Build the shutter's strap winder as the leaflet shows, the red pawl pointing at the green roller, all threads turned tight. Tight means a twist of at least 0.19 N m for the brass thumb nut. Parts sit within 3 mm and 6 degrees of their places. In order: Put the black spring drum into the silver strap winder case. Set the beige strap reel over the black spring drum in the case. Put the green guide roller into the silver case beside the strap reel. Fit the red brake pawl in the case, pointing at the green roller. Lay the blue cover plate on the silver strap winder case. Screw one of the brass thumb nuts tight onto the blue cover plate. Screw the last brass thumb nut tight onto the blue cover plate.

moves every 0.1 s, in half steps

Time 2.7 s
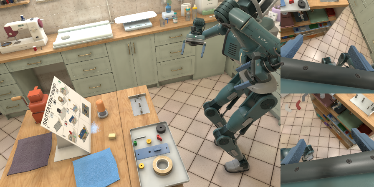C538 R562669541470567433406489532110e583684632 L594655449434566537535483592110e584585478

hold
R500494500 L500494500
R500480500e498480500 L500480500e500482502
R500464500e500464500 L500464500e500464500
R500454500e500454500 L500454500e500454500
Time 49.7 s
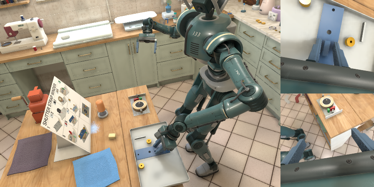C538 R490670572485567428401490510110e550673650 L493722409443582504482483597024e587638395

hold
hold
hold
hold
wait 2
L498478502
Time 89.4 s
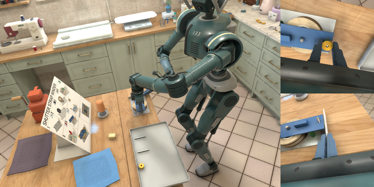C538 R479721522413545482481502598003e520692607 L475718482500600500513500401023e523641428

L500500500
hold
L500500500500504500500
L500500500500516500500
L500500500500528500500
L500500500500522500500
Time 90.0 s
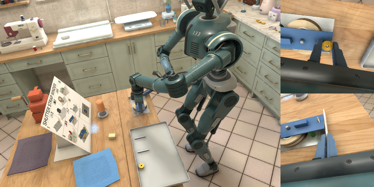C538 R479721522413545482481502598003e520692607 L475718482500600500503500400023e523641428

hold
hold
L500500500500504500510
L500500500500502500507
hold
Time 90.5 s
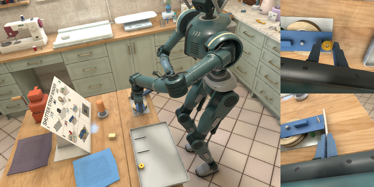C538 R479721522413545482481502598003e520692607 L475718482500600500499500400030e523641428

hold
L500496500
L500478498
L500458492500494500500
L501456464500464500500
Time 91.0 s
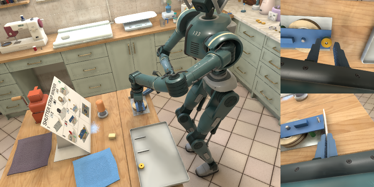C538 R479721522413545482481502598003e520692607 L475713481500600500500500400030e523639427

L501466434500432498507
L502476412500412498500e538478454
L502486406500404500500e540484456
L502490402500400500500
L502492400500398500500
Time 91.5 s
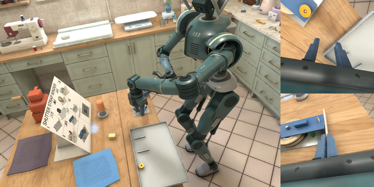C538 R479721522413545482481502598003e520693607 L475707458501600500571500430037e534635415

L502496400500398500500
L502500402500400500500
L502502402498400500500
L502502402498400500500
L502502402500400500500e527496483
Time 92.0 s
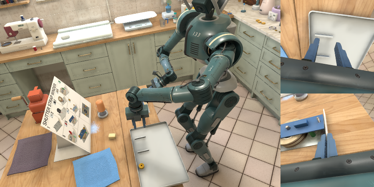C538 R479721522413545482481502598003e520693607 L475707432500600500599500516037e544635407

L502504402500398500500
L500508402500398500500
L502510402500400500500
L502514400498400500500
L502516402498402500500
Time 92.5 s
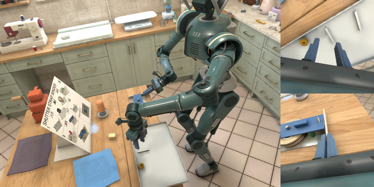C538 R479721522413545482481502598003e520693607 L476709405501600501545499589037e548636405

L500522414500410500500
L501526426500422500500
L500530448498446500500
L501530470498470500500
L502520488498486500500
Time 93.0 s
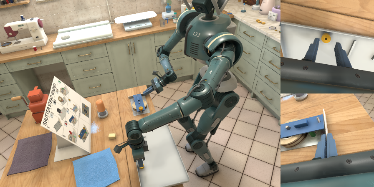C538 R479721522413545482481502598003e520693607 L476717388501600501485499599037e544641407

hold
hold
hold
L500512500
L498526500500502500500
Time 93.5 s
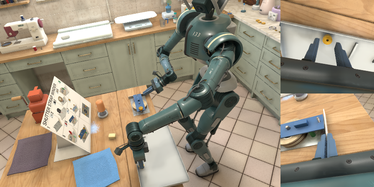C538 R479721522413545482481502598003e520693607 L476717387501600500483500599037e544642408

L498534500
L500530500
L500520502
L500510500
hold
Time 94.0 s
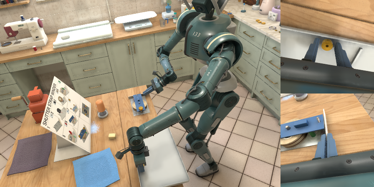C538 R479721522413545482481502598003e520693607 L475725388501600500484500599037e542645409

L500502500
L500500500500500502477
L500500500
L500500500500500500500
hold
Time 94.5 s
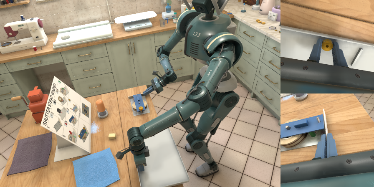C538 R479721522413545482481502598003e520693607 L475725387500600500484500599025e543645409

L500500500
hold
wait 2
L500478502
L500456510500496500500
L498446542500486500500e517460485
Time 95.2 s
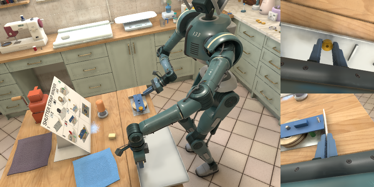C538 R479721522413545482481502598003e520693607 L475719389500600500482500598024e544643408

L495452576500474500500
L492462602500466500500
L493474612502462498500
L491480618502460500500
L491484622500458500500
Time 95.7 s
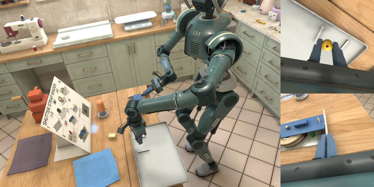C538 R479721522413545482481502598003e521692607 L474710418500600500451500587024e545636406

L491488622500458500500
L491490622502458500500e461488524
L491492624502458500500
L491492622500458500500
L491494624500458500500
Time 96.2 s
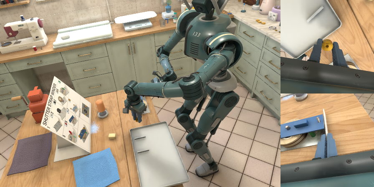C538 R479721522413545482481502598003e520693607 L472708451500600500422500562024e535634413

L491498620500458500500
L493500620502458500500
L493502622502458500500
L491502622500458500500
L491504624500458500500
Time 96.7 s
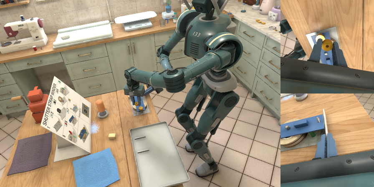C538 R479721522413545482481502598003e520693607 L470708485500600499404501528024e521635430

L491506620502458500500
L493510620502458500500e456506590
L492512606500464500500
L494514592500470502500
L495518566500478502500
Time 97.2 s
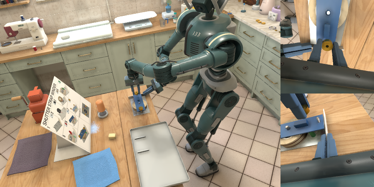C538 R479721522413545482481502598003e520693607 L469711513500600500400500495024e511638453

L498518542500486500500
L499514520502492500500
hold
hold
L500498500
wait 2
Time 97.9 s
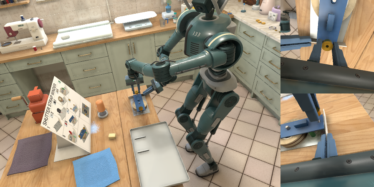C538 R479721522413545482481502598003e520693607 L469714517500600500400500490024e510640458

L500502500498492500500
L500504502498486500500
L500510502500482500500
L500514500500482500500
L500516500500480500500
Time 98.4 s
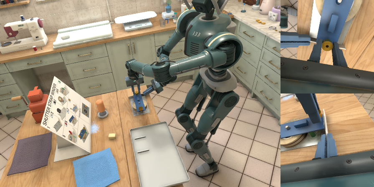C538 R479721522413545482481502598003e520693607 L468716517500600500402500478024e510641458

L500514500500482500500
L500508500500490500500
L500502500500496500500
hold
hold
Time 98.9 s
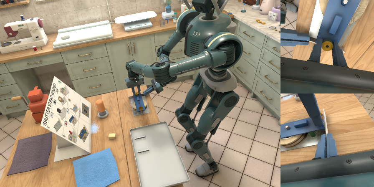C538 R479721522413545482481502598003e520693607 L468717517501600500405500470024e510642459

L500502500500550500500
L500502500500600498500
L500502500500618498500
L500502500500620500500
L500502500500620500500
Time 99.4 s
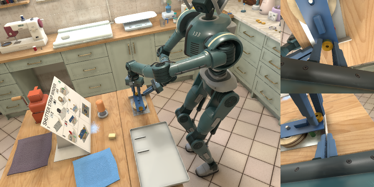C538 R479721522413545482481502598003e520693607 L468717517500600500412501547024e510642459

L500502500500622498500
L500502500500620498500
L500502500500620500500
L500502500500622500500
L500502500500620498500
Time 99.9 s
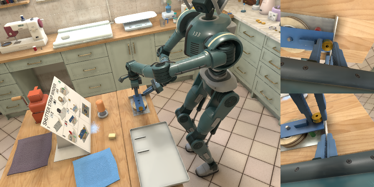C538 R479721522413545482481502598003e520693607 L468717517500600500504500600024e510642459

L500502500500620498500
L500502500500622500500
L500502500500622500500
L500502500500620498500
L500502500500620498500
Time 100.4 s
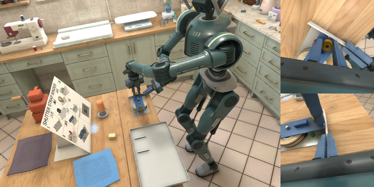C538 R479721522413545482481502598003e520693607 L468717517501600500592500540024e510642459

L500500500500620500500
L500500500500622500500
L500500500500620498500
L500500500500620498500
L500500500500620498500
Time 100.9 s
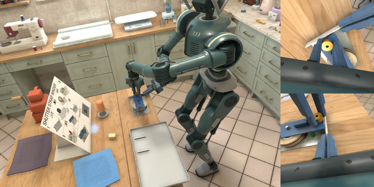C538 R479721522413545482481502598003e520693607 L469718517500600499576499435024e510642459

L500500500500622498500
L500500500500620498500
L500500500500622498500
L500500498500620500500
L500500498500620500500
